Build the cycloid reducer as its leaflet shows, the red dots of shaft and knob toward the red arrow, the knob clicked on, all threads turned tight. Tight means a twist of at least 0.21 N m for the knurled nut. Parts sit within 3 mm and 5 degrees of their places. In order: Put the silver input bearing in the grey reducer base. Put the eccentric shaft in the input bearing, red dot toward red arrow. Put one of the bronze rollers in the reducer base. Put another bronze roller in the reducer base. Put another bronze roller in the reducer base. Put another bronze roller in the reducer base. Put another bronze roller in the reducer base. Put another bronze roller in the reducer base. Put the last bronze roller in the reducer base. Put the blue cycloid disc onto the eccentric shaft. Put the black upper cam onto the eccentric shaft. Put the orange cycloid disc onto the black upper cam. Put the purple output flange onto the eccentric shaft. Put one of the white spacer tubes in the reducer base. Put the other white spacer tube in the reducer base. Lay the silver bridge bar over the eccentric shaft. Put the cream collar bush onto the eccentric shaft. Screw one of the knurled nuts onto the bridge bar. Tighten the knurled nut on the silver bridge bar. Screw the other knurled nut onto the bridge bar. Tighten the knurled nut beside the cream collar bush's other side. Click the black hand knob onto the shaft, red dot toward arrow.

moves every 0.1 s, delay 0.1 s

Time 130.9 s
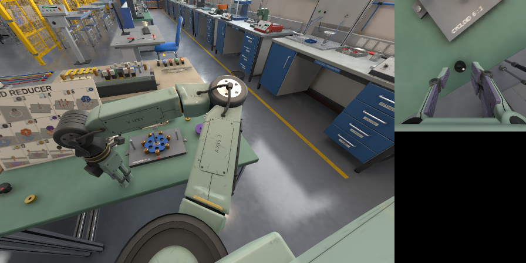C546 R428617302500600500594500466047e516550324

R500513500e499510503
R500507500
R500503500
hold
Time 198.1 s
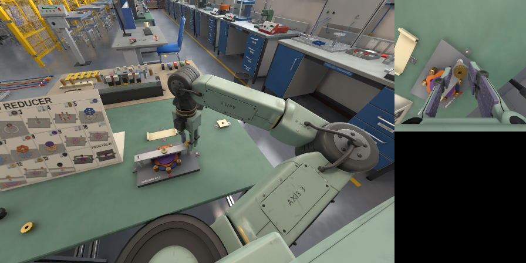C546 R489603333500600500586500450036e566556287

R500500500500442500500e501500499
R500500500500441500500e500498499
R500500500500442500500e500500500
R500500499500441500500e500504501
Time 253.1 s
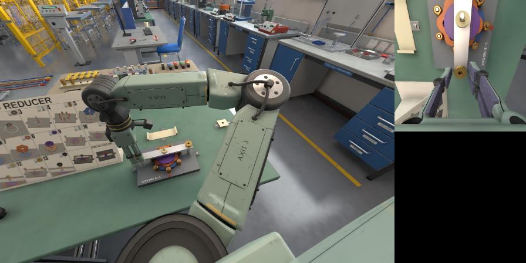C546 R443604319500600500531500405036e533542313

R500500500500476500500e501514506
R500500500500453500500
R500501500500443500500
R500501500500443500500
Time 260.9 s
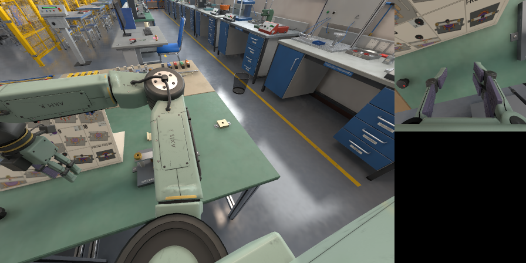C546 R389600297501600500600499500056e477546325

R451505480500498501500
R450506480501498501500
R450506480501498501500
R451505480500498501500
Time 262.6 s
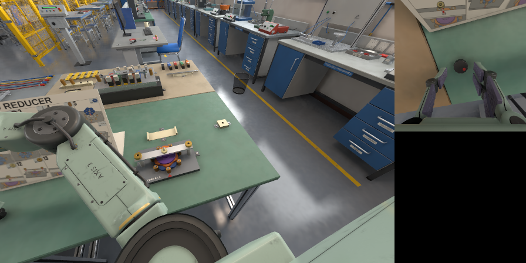C546 R337613276500600500600500505056e424555299

R500517500
R500515500
R500512500
R500506500
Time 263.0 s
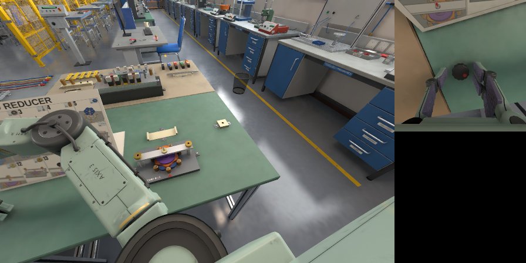C546 R337620276500600501600500504056e424558300

hold
hold
R500500500500500500471
hold
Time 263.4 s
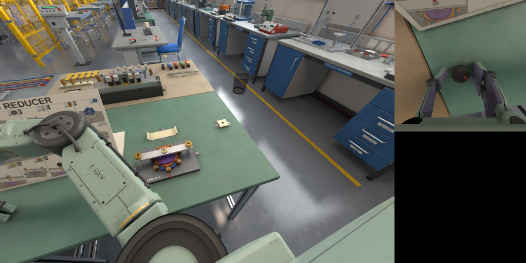C546 R337622276500600501600500504056e424559300

hold
hold
hold
hold
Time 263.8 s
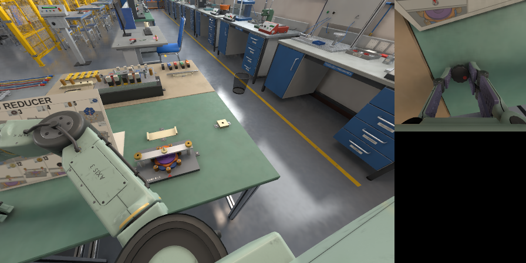C546 R337622276500600501600500504036e424559300

hold
hold
hold
hold
R503489501
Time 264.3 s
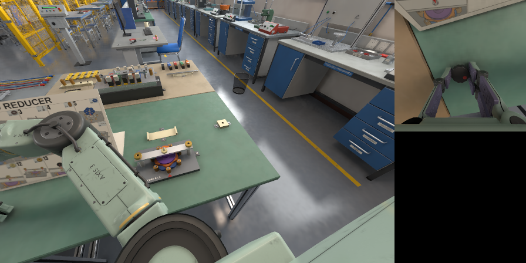C546 R337622276500600501600500504035e424559300

R508479503e507493506
R521473509500501500500e517488515
R534475514499503500500
R543481517499504500500
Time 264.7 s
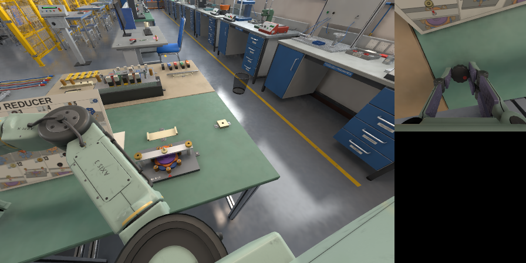C546 R342614278500600501600500504035e428556304

R547487519499506499500
R549490520500508499500
R550491520500509498500
R551491520499509498500
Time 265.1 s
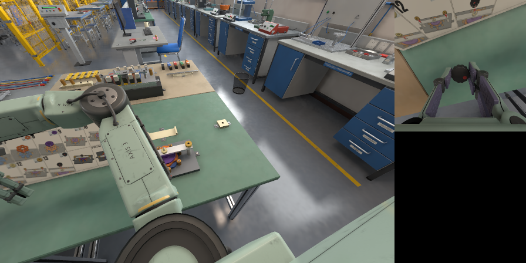C546 R361608285499600501600501495035e447549316

R550492520499510499500
R549492519500512499500
R550492520500513499500e551494511
R550492520499513499500
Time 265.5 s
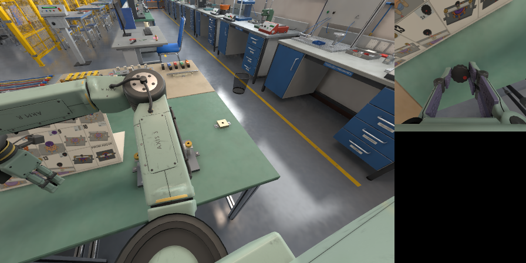C546 R380604293499600500598501482035e469545323

R549492520499512499500
R550492520500512499500
R550492520500513499500
R550491520500513499500
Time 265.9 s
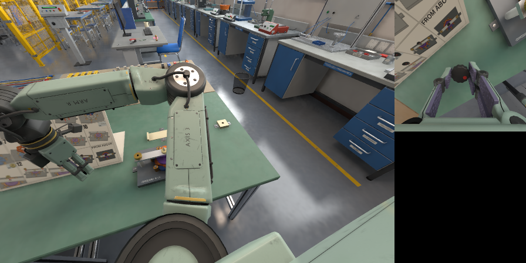C546 R405600302499600501592501461035e493542325

R550491520499512499500e553501491
R549492519499511499500e551505489
R548493520500511499500e549504485
R550492520500510499500
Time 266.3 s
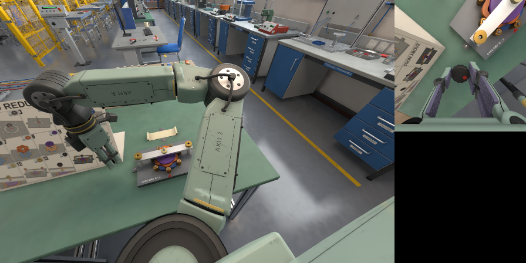C546 R427596311499600500584501445035e517542321

R549491519499508499500
R549491520500507499500
R548493520500506499500
R545498518500504499500e536513479
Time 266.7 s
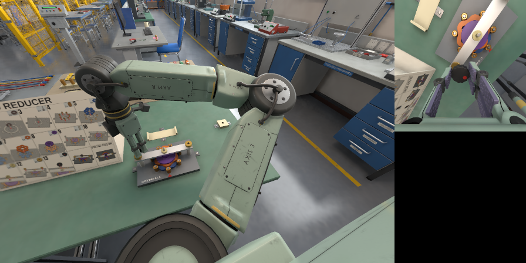C546 R449592319499600500576501434035e538544311

R538504515500502500500
R524510510
R512513505
R504509502
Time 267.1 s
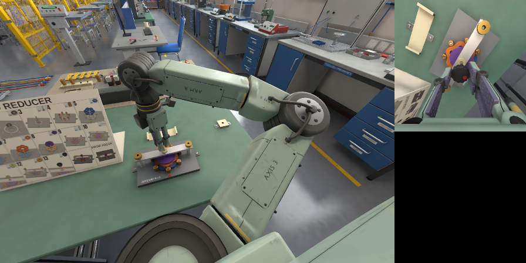C546 R465594326499600500573501432035e551550303

hold
hold
hold
R499502500
R499505500500501500500
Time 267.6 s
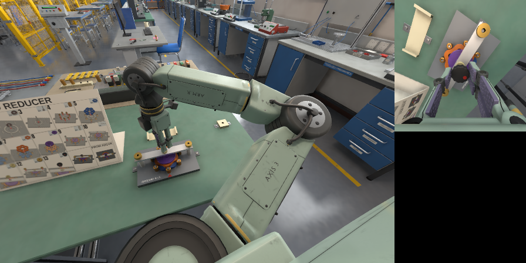C546 R466596326500600500573500432035e552551303

R500506500
R500505500
hold
hold
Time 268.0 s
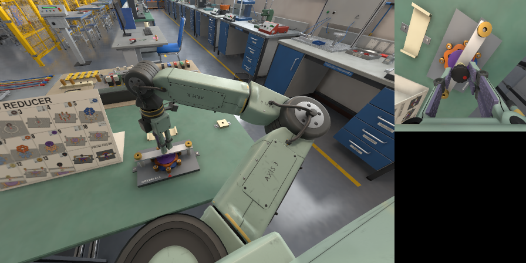C546 R466598326500600500572500431035e552552303

hold
R500503500
R500506500
R500508500
R500507500
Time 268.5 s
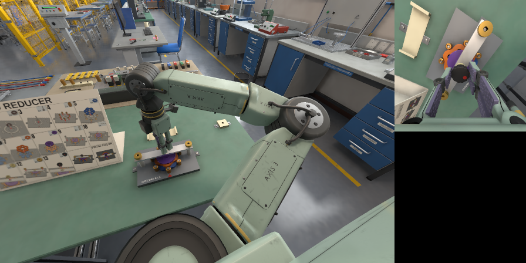C546 R466599326500600500572500431035e552552303

R500507500
R500510500
hold
hold
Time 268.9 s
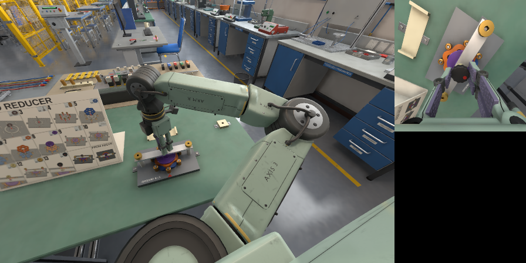C546 R466601326500600501572501431035e552553303

R499506501
R499503501
R500500500
R500497500
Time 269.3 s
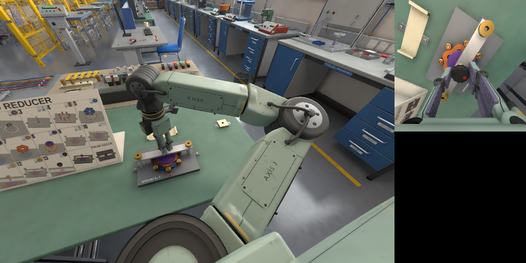C546 R466600326500600500572500431035e552553303

hold
hold
hold
R500500500
R500501500500500500516
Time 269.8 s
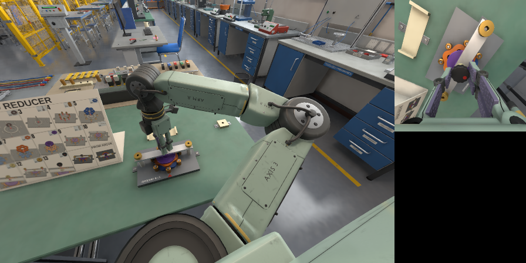C546 R466600326500600500572500431035e552552303

hold
hold
hold
hold
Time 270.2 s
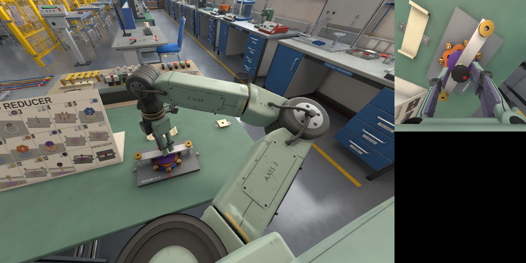C546 R466600326500600500572500431051e552553303

hold
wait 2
R500493500
R500483500500500500528
R500473500
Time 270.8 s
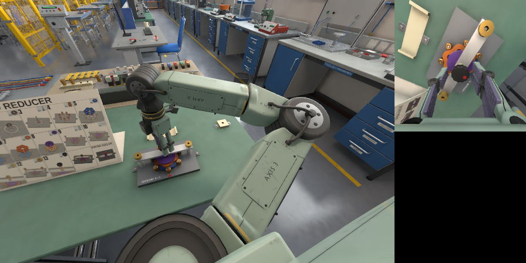C546 R466599326500600500572500431051e552552303

R500468500e495487499
R500468500e494488500
R500472500
R500479500
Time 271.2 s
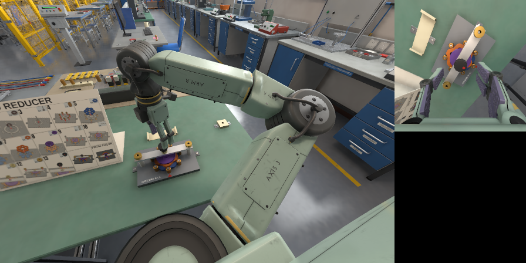C546 R466586326500600500572500431075e550547302

R500486500
R500493500
hold
hold
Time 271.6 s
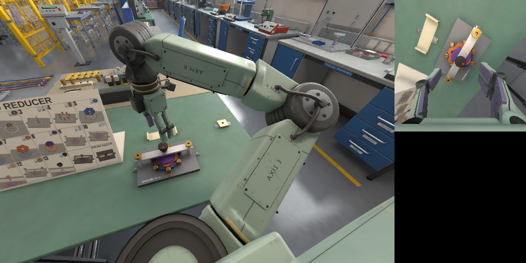C546 R466579326500600500572500431079e549543302

hold
hold
hold
hold
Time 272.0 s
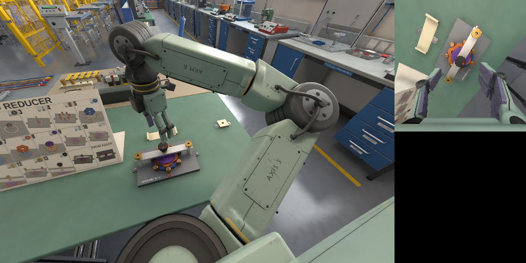C546 R466579326500600500572500431079e549543302

hold
hold
hold
hold
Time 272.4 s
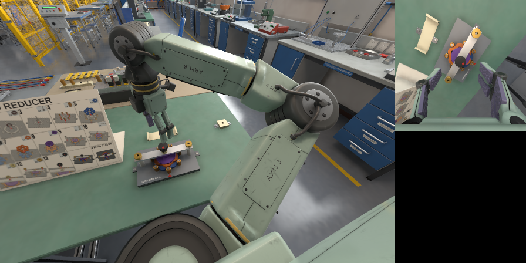C546 R466579326500600500572500431079e549543302

done
